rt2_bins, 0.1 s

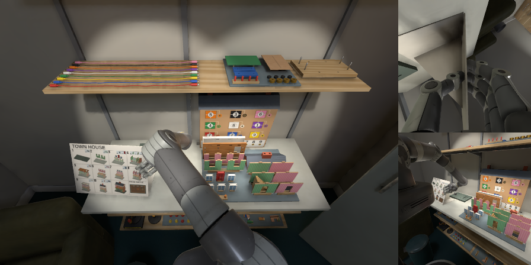R 672 252 144, -8 85 -51, -79 26 55, 0, tips 0 -11 175, 30 10 177, 0 11 178, -30 11 178. Base. Camera 18 132 1009, 68 -21 -70, -30 -96 0

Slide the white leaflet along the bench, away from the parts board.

0 129 134 128 128 128 128 255 128 128 128 128 128 128 128 128 128 128 128 128 128 128 128
